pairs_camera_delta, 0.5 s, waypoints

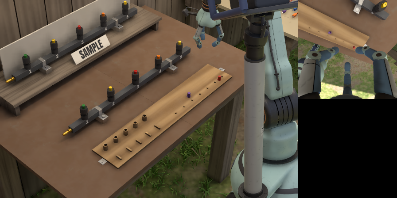R 222 -225 1942, -3 75 66, 73 -43 53, 50, tips 0 -33 147, 28 16 146, -28 17 147. Base. Camera 2109, 2 -76 -65

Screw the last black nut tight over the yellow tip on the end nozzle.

position x=+7 y=+5 z=-10 rotation rx=+0.0 ry=-6.2 rz=-5.6 grip=+1 thumb thumb_x=+0 thumb_y=+0 thumb_z=+0 index index_x=+0 index_y=+0 index_z=+0 middle middle_x=+0 middle_y=+0 middle_z=+0 | base forward=+0 left=+0 turn_left=+0.0
